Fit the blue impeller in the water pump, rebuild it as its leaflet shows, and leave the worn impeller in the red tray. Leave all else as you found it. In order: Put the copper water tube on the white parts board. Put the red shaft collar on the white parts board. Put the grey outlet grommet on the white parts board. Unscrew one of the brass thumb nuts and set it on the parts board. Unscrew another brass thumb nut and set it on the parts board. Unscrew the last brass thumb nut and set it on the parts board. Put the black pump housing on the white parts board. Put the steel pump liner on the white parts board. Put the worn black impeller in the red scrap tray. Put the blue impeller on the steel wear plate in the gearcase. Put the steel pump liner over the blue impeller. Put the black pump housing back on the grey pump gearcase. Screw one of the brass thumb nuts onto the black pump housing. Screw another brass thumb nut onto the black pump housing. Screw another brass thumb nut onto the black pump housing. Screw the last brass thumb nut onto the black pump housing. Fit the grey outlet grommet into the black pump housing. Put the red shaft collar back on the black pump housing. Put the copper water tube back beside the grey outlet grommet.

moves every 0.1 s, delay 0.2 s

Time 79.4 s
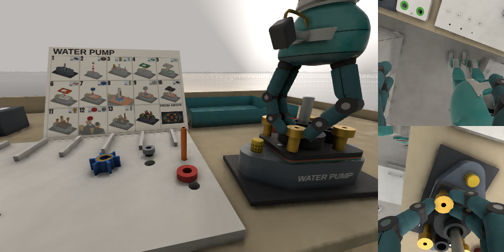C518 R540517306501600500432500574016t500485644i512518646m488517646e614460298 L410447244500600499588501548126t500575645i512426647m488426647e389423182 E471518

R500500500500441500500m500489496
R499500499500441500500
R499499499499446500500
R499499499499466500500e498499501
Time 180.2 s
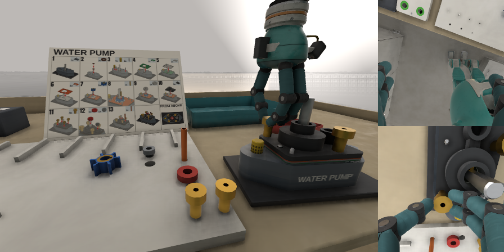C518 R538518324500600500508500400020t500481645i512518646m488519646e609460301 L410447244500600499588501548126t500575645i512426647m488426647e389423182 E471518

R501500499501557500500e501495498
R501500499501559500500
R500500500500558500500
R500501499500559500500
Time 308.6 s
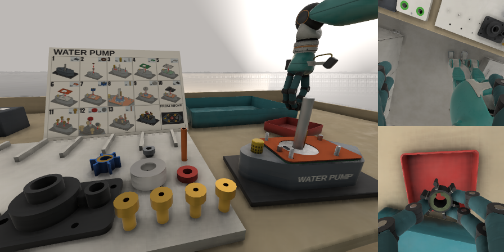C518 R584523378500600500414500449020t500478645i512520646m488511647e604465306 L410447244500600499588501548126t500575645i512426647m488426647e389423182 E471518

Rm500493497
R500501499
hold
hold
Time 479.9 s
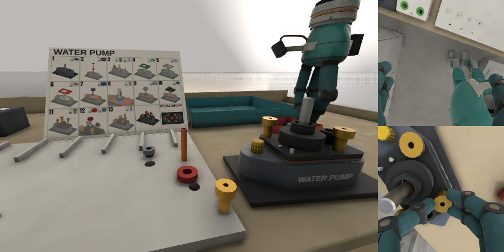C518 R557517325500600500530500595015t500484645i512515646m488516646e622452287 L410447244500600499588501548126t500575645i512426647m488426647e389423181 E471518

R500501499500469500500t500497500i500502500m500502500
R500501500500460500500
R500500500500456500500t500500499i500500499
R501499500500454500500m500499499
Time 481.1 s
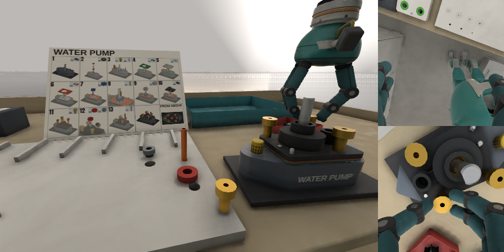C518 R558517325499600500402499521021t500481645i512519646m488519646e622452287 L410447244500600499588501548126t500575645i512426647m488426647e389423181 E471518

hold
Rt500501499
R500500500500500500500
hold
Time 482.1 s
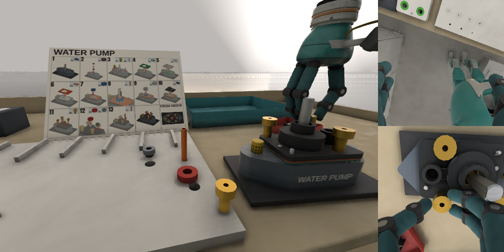C518 R558517326500600500402500481021t500479645i512517647m488517647e622453287 L410447244500600499588501548126t500575645i512426647m488426647e389423182 E471518

R500500500500528499500t500514495i500490496m500490496
R500499500500538500500m500489496
R500499499501544500500
R500500499501546499500
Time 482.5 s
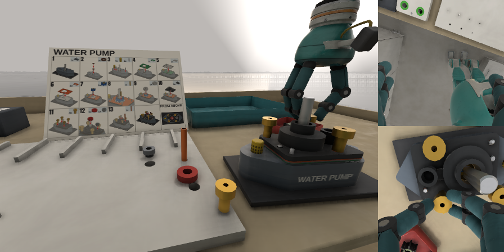C518 R558517326500600499400500505017t500483644i512515646m488517646e622454287 L410447244500600499588501548126t500575645i512426647m488426647e389423182 E471518

R500499500500547499500t500513495i500489496m500488496
R500499500500547500500t500514495m500487496
R500500499501546500500
R500500499500547500500t500514494
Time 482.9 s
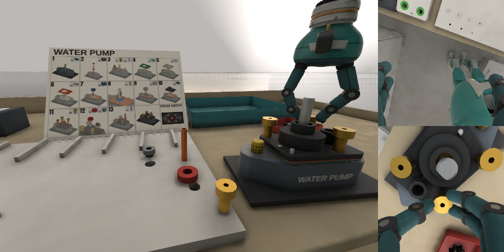C518 R558517325500600500433500574016t500483645i512515646m488517646e622453287 L410447244500600499588501548126t500575645i512426647m488426647e389423181 E471518

R500500499500547500500
R500500499500547499500
R500500499500543499500
R501500499500527500500
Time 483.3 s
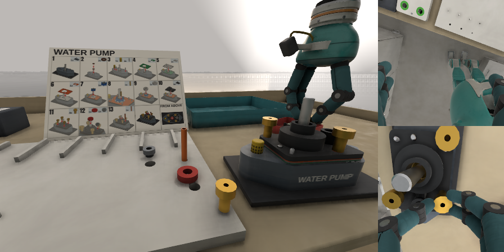C518 R557517325500600500497500600016t500483645i512515646m488517646e622453287 L410447244500600499588501548126t500575645i512426647m488426647e389423181 E471518

R501500499500510500500
hold
hold
R501500499499498500500t500511496i500491497m500490496
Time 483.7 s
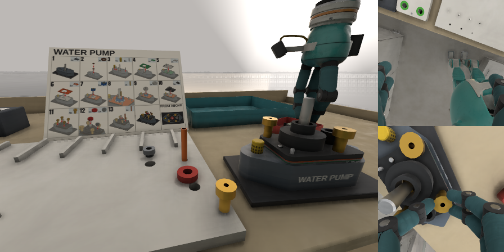C518 R557517325500600500530500595016t500483645i512516646m488517646e622453287 L410447244500600499588501548126t500575645i512426647m488426647e389423181 E471518

R501500499499495500500t500504499i500497499m500496499
R501500499500483500500t500499500i500501500m500501500
R501500499500469500500t500498500i500502500m500502500
R501500499499460500500m500502500
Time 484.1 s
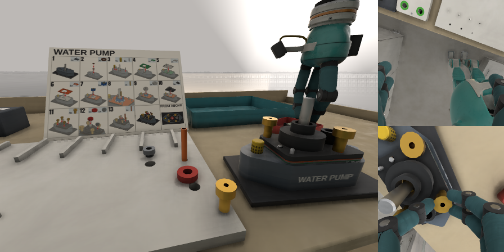C518 R557517325500600500524500597018t500482645i512517646m488517646e622453287 L410447244500600499588501548126t500575645i512426647m488426647e389423181 E471518

R501500499499455500500
R501500500500453501500
R501500500500453501500e500496498
R500500500499454500500
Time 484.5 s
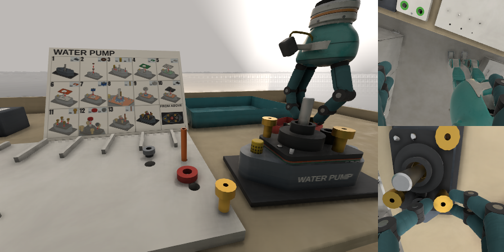C518 R558517325500600500471500596021t500481645i512519646m488519647e622454287 L410447244500600499588501548126t500575645i512426647m488426647e389423182 E471518

R500500501499454500500
R501500501500453501500
R501500500500453501500
R500500500500453500500
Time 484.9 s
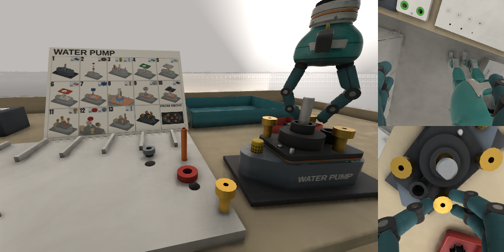C518 R558517325500600499416500554021t500481645i512519646m488520647e622453287 L410447244500600499588501548126t500575645i512426647m488426647e389423182 E471518

R500500501500457500500
R500500501500473500500
Ri500501500
hold
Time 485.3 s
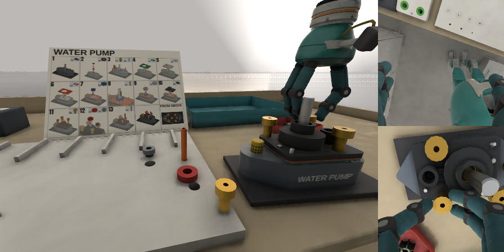C518 R558517326500600500401500483021t500481645i512518646m488520647e622453287 L410447244500600499588501548126t500575645i512426647m488426647e389423182 E471518

hold
R500500500500501500500i500499500m500499500
R500500500500502500500t500504499i500496499m500496499
R500500500500503500500t500510496i500492497m500491497
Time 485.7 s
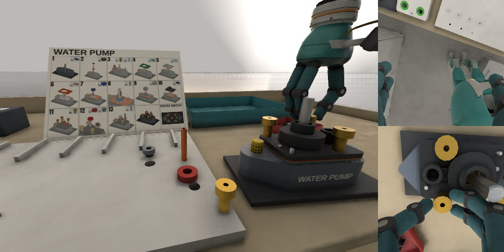C518 R558517326500600500402500480022t500481645i512519646m488520647e622453287 L410447244500600499588501548126t500575645i512426647m488426647e389423182 E471518

R500500500500506500500t500513495i500490496m500489496
R500500500500516500500t500509496i500494498m500492497
R500499500500528500500t500509497i500494499m500492498
R500499499500538500500
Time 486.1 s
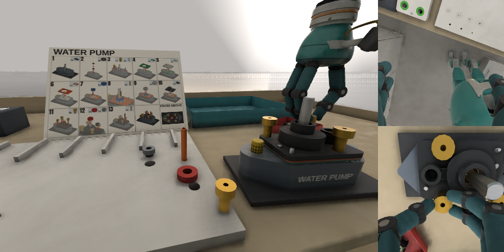C518 R558517326500600500401500488015t500484644i512515645m488517646e622453287 L410447244500600499588501548126t500575645i512426647m488426647e389423182 E471518

R499499499500544499500
R499500499500546499500
R500500499501547500500
R500500499501546500500t500510497i500493498
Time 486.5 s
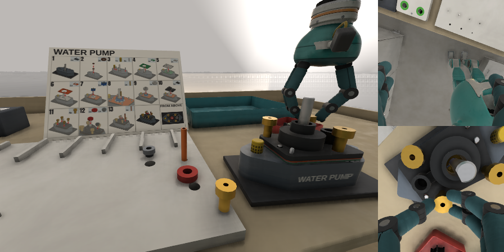C518 R558517325500600499411500546015t500483644i512515646m488517646e622453287 L410447244500600499588501548126t500575645i512426647m488426647e389423182 E471518

R500500500500546499500m500491497
R500500500500547499500
R500500500500547500500
R500500500500546500500t500510496i500492497e500496499
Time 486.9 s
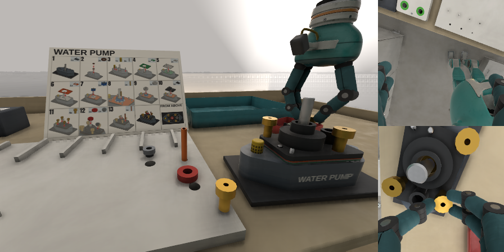C518 R558517325500600500471500596015t500484645i512515646m488517646e622454287 L410447244500600499588501548126t500575645i512426647m488426647e389423182 E471518

R500500500500543499500t500512495i500491496m500489496
R500500500500528499500t500514494i500489496m500488496
hold
hold
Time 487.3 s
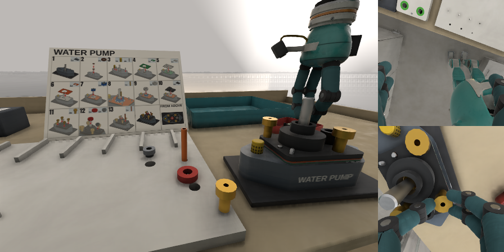C518 R557517325500600500526500597015t500484645i512515646m488517646e622453287 L410447244500600499588501548126t500575645i512426647m488426647e389423181 E471518

hold
R501500499500499500500t500507497i500494498m500494498
R501500499500495500500t500499500i500499500m500499500
R501500499500483500500t500498500i500501500m500501500
R501500499500469500500t500498500i500503500m500503500
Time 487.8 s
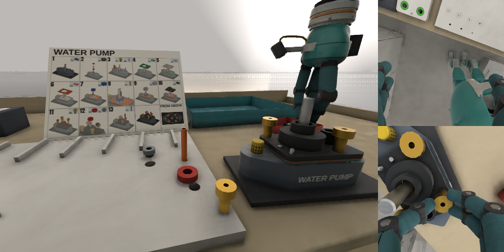C518 R557517325500600500528500596015t500484645i512515646m488517646e622453287 L410447244500600499588501548126t500575645i512426647m488426647e389423181 E471518

R501500499500460501500t500498500
R500500500499455501500t500499500
R500500500499454500500
R501500500500454500500
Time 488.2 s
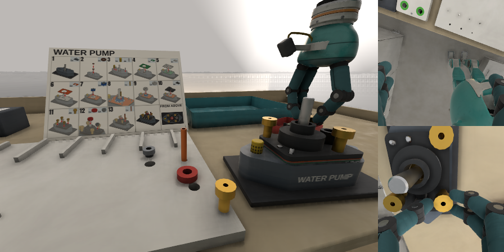C518 R558517325500600500480500598022t500481645i512520646m488520647e622453287 L410447244500600499588501548126t500575645i512426647m488426647e389423181 E471518

R501500501500453501500
R500500501500453501500m500499500
R500500501500453500500
R500500501500453500500
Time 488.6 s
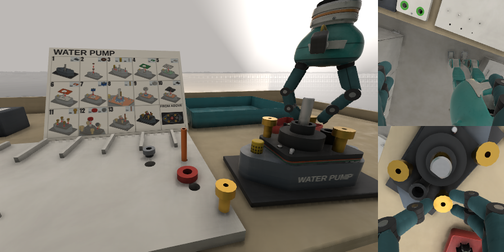C518 R558517325500600500421500561022t500481645i512519646m488520647e622453287 L410447244500600499588501548126t500575645i512426647m488426647e389423181 E471518

R500500501499454500500t500499500
R500500500499457500500i500501500m500501500
R500500500500473500500
hold
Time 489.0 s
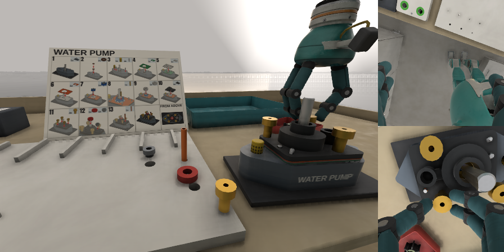C518 R558517326500600500400500495022t500480645i512519646m488519647e622454287 L410447244500600499588501548126t500575645i512426647m488426647e389423181 E471518

hold
hold
R500500500500501500500t500504500i500496500m500495500
R500500500500502500500
R500500500500503500500t500499500
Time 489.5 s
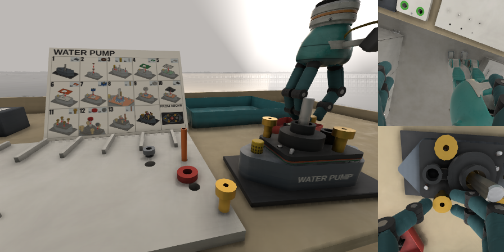C518 R558517326500600500402500479023t500480645i512520646m488520647e622454287 L410447244500600499588501548126t500575645i512426647m488426647e389423181 E471518

R500500500500506500500t500503499i500499500m500498499
R500500500500516500500t500510496i500495498m500493497
R501500500500528500500t500516493i500490496m500489495
R500500499500538500500t500516493i500490496m500488495
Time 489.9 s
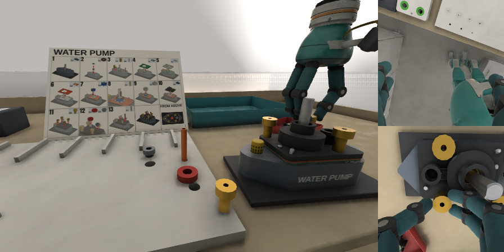C518 R558517326500600500401500485020t500480645i512517646m488517647e622454287 L410447244500600499588501548126t500575645i512426647m488426647e389423182 E471518

R500500499501544500500i500489496m500487495
R500499499501546500500t500512495i500492497m500489496
R500499500500546499500t500510497i500494498m500491497
R500499500500546499500i500493498m500490497
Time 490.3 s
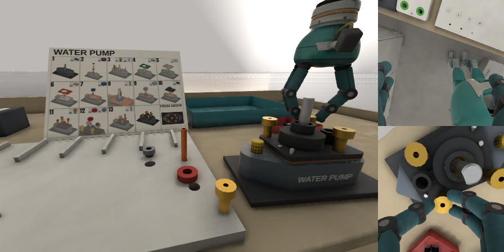C518 R558517325500600500408500538016t500483644i512516645m488517646e622453287 L410447244500600499588501548126t500575645i512426647m488426647e389423181 E471518

R500499499500547500500i500494498
R500500499500547500500t500511496i500493498e499495499
R500500500500547499500t500512495i500491497m500488496
R500500500500546499500t500514494i500489496m500486495
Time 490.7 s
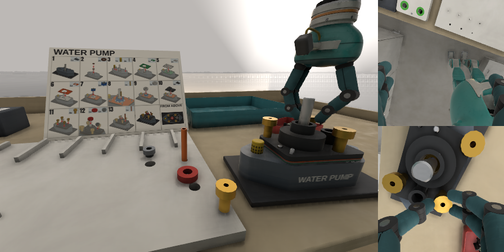C518 R558517325500600500454500589017t500483645i512516646m488518646e622453287 L410447244500600499588501548126t500575645i512426647m488426647e389423181 E471518

R500500500500543500500
R501500499500527500500t500515494
R501500499m500486495
hold
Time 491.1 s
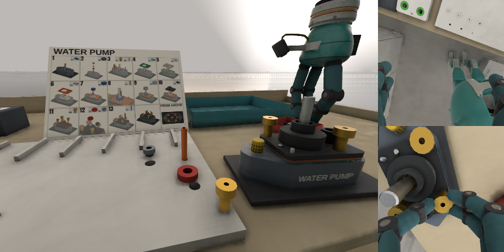C518 R557517325500600500522500598016t500483645i512516646m488517646e622452287 L410447244500600499588501548126t500575645i512426647m488426647e389423182 E471518

hold
R501500499500499500500t500507497i500495498m500493497
R501500499500495500500t500499500i500499500m500499500
R501500499500483500500t500499500i500501500m500501500
R502500499500469500500t500498500i500502500m500502500
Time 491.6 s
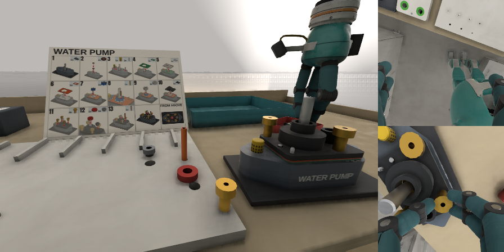C518 R557517325499600500530500596016t500483645i512516646m488518646e622452287 L410447244500600499588501548126t500575645i512426647m488426647e389423182 E471518

R501500499500460500500
R501500500499455500500
R501500500499454500500
R500500500500453500500
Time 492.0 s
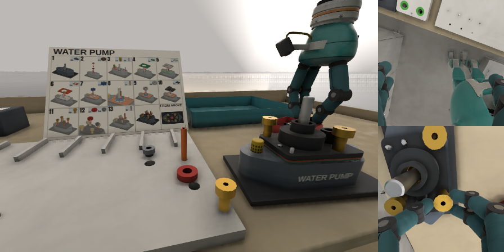C518 R558517325500600500489500599021t500481645i512520646m488520647e622452287 L410447244500600499588501548126t500575645i512426647m488426647e389423182 E471518

R500500501500453501500
R501500501499454501500
R501500501500454500500t500499500
R500500500500453500500
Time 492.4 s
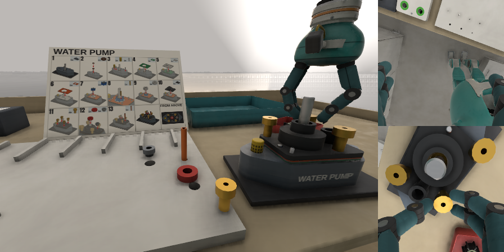C518 R558517325500600500421500561022t500481645i512519646m488520647e622452287 L410447244500600499588501548126t500575645i512426647m488426647e389423182 E471518

R500500500500453500500
R500500501500457500500t500499500i500501500
R500500501500473500500
hold
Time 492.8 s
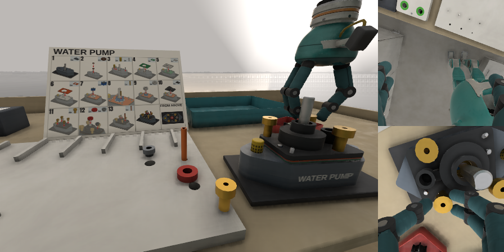C518 R558517325500600500400500503023t500480645i512519646m488520647e622453287 L410447244500600499588501548126t500575645i512426647m488426647e389423182 E471518

hold
hold
Rt500504500i500496500m500495500
R500500500500502500500
R500500500500503500500m500499500
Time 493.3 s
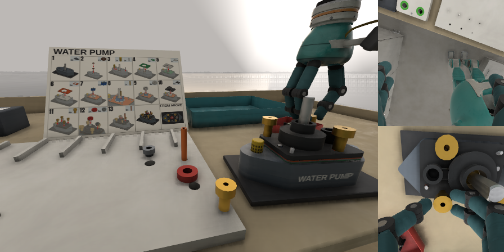C518 R558517326500600500402500480024t500479645i512520646m488520647e622453287 L410447244500600499588501548126t500575645i512426647m488426647e389423182 E471518

R500500500500505500500i500499500m500498499
R500500499500516500500t500505498i500497499m500494498
R500500499500529500500t500510496i500494498m500490497
R500500499500538500500i500493498
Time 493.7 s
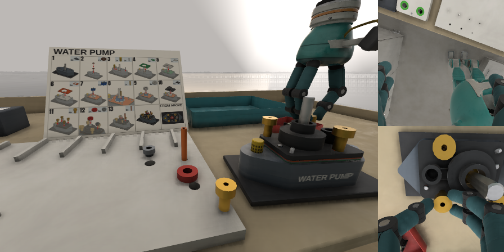C518 R558517326500600500401500484019t500482645i512517646m488519647e622453287 L410447244500600499588501548126t500575645i512426647m488426647e389423182 E471518

R500500499500543500500t500510496i500493498m500490497
R500500499500546500500t500510496
R500500499500547499500
R500500499500547499500
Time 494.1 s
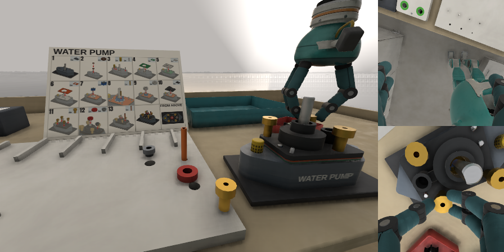C518 R558517325500600500407500537016t500483644i512515646m488517646e622453287 L410447244500600499588501548126t500575645i512426647m488426647e389423182 E471518

R500500499500546500500t500511496i500492497m500489496
R500500499500547500500t500512495i500491497m500488496
R500500500500547499500t500514494i500490496m500487495
R500500500500547499500t500514494i500489496m500486495
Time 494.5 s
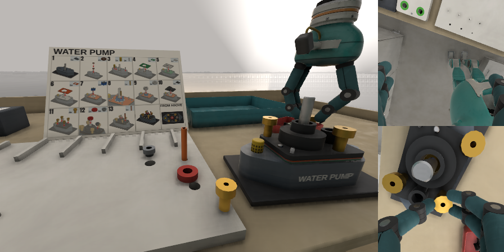C518 R558517325499600500462500593015t500484644i512516646m488517646e622453287 L410447244500600499588501548126t500575645i512426647m488426647e389423182 E471518

R500500500500543499500
R500500499500527500500
hold
R501500499
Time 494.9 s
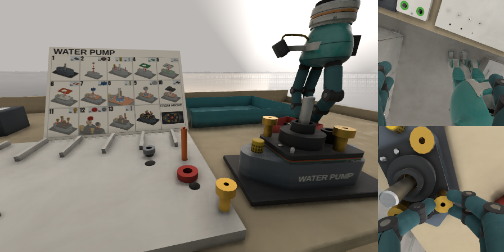C518 R557517325500600500521500598015t500484644i512515646m488517646e622454287 L410447244500600499588501548126t500575645i512426647m488426647e389423182 E471518

hold
Rt500511496i500492497m500490497
R501500499500499499500t500504499i500497499m500496499
R501500499500496500500t500499500i500501500m500501500
R501500499500483500500t500498500i500502500m500502500
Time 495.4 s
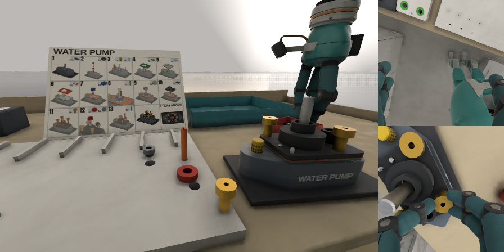C518 R557517325500600500529500596015t500484645i512516646m488517647e622453287 L410447244500600499588501548126t500575645i512426647m488426647e389423182 E471518

R501500499500469500500t500498500i500502500m500502500e500496499
R501500500499460500500
R501499500499455501500
R501501500499454501500
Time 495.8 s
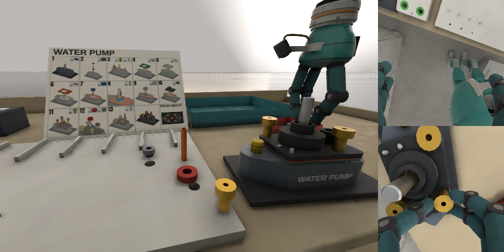C518 R558517325500600500497500600020t500482645i512519646m488519647e622453287 L410447244500600499588501548126t500575645i512426647m488426647e389423182 E471518

R501500500500453500500
R500500500500453500500i500498499
R500500501500453501500i500499500
R500500501500454501500
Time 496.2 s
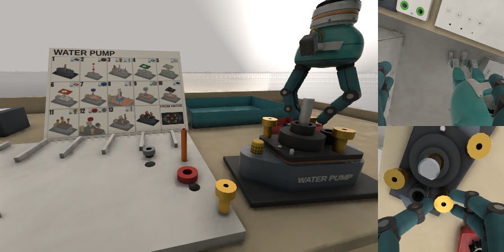C518 R558517325500600500426500568021t500481645i512519646m488520647e622453287 L410448244500600499588501548126t500575645i512426647m488426647e389423181 E471518

R501500501500454500500
R500500501500453500500
R500500501500456500500
R500500500500473500500
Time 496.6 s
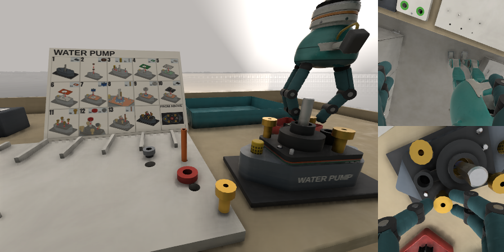C518 R558517326500600500400500504021t500481645i512519646m488520647e622454287 L410448244500600499588501548126t500575645i512426647m488426647e389423181 E471518

hold
hold
R500500500500500500500t500500499
hold
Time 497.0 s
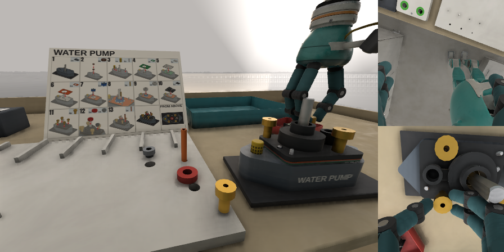C518 R558517326500600500402500480021t500481645i512519646m488520647e622454287 L410448244500600499588501548126t500575645i512426647m488426647e389423181 E471518

Rt500499501i500497501m500495500
R500500500500501500500t500501500i500499500m500497499
R500500500500502500500t500507498i500495498m500494498
R500500501500503500500t500513495i500491496m500490496
R500500501500505500500t500515494i500489496m500488495
R500499500500516500500
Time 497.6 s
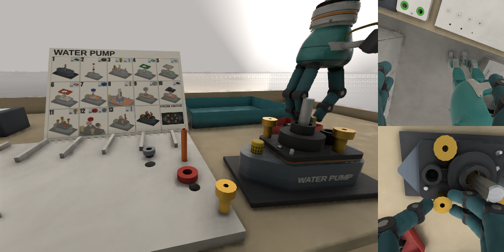C518 R558518326500600500402500482017t500482644i512516646m488517646e622454287 L410448244500600499588501548126t500575645i512426647m488426647e389423181 E471518

R500499500500528500500t500514494m500487495
R500499500500538500500t500512496i500492498m500489497
R500499500501544500500t500510497i500493498m500490497
R500499500501546499500t500512496i500492497m500489496
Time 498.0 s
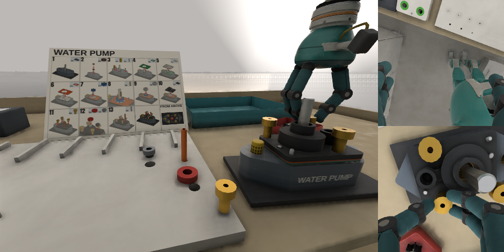C518 R558518325500600499401500513016t500483644i512515646m488517646e622454287 L410448244500600499588501548126t500575645i512426647m488426647e389423181 E471518

R500500500500546499500t500514494i500490496m500487495
R500500500500547500500m500486495
R500499500500547500500
R501499500500546499500
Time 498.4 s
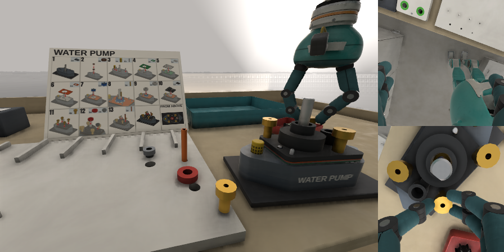C518 R558518325500600500432500574016t500483645i512515646m488517646e622454287 L410448244500600499588501548126t500575645i512426647m488426647e389423181 E471518

R501500500500547499500
R501500500500547499500
R501499499500543499500
R501500499500527500500
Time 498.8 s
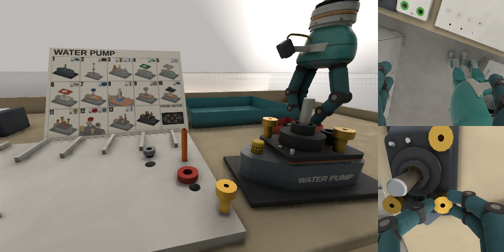C518 R557518325500600500506500600016t500483644i512515646m488517646e622454287 L410448244500600499588501548126t500575645i512426647m488426647e389423181 E471518

R501500499500510500500
hold
hold
R500500500500500500500
